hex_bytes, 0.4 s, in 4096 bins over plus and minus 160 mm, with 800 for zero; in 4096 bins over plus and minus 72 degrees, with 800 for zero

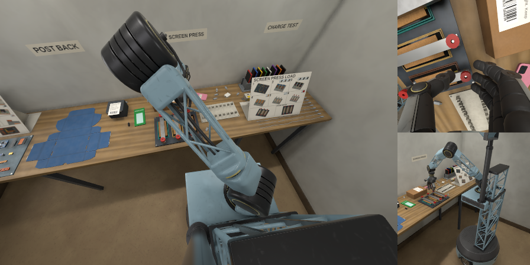R -101 718 655, 0 100 1, 16 -1 99, 38, tips 0 -32 176, 30 29 178, 0 29 178, -30 30 178. Base. Camera 805, 0 85 53, 100 0 0

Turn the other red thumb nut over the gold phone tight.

9107A18098017F5312C0E800800800800800800800800800800800800800800800
